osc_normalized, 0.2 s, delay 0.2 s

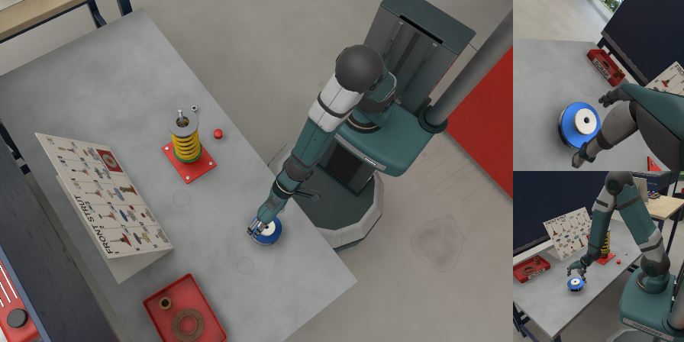R 464 -24 79, 0 0 -100, 100 -10 0, 96, tips 16 -12 123, 21 106 124, 4 107 125. Base. Camera 825 138 1372, -33 -21 -92, -64 77 6

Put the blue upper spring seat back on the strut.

[0.012, 0.007, -0.091, -0.001, 0.003, 0.015, -1.00, 0.000, 0.000, 0.000, 0.000, 0.000, 0.000, 0.000, 0.000, 0.000, 0.000, 0.000, 0.000]
